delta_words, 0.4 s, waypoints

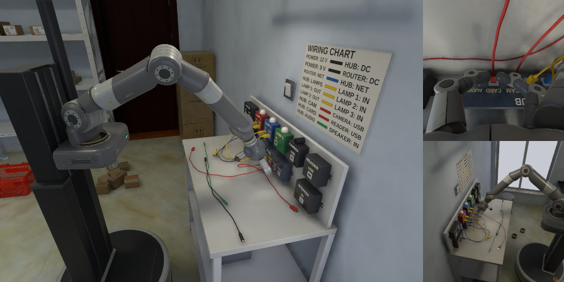R 255 621 937, 48 87 12, -19 -3 98, 9, tips 0 -17 159, 30 126 155, 0 15 160, -30 124 158. Camera 671, 0 45 89, 100 1 0

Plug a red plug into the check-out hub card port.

R right 10 down 1 away 3 tipaway 0 close 9t500508495i500500500m500488494r500502498
